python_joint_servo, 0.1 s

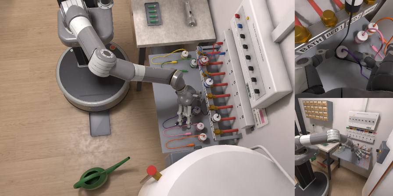R joints -15 70 56 91 72 -42 0, 554 612 57, 45 51 -73, 78 -63 4, 53, tips 0 -39 161, 30 124 157, 0 37 164, -30 125 156. Torso joints 736. Base. Camera 955 191 1597, -30 9 -95, 11 99 6
arm.servo_j([-0.262, 1.214, 0.972, 1.587, 1.250, -0.737, 0.001])
arm.gripper.move(0.053)
arm.move_thumb(0.000, -0.039, 0.161)
arm.move_index(0.030, 0.124, 0.157)
arm.move_middle(0.000, 0.037, 0.164)
arm.move_ring(-0.030, 0.125, 0.156)
torso.move(0.736)
base.move(0.000, 0.000, 0.000)

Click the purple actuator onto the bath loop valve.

arm.servo_j([-0.278, 1.263, 0.975, 1.549, 1.220, -0.746, 0.002])
arm.move_thumb(0.000, -0.039, 0.162)
arm.move_middle(0.000, 0.038, 0.164)
arm.move_ring(-0.030, 0.124, 0.157)
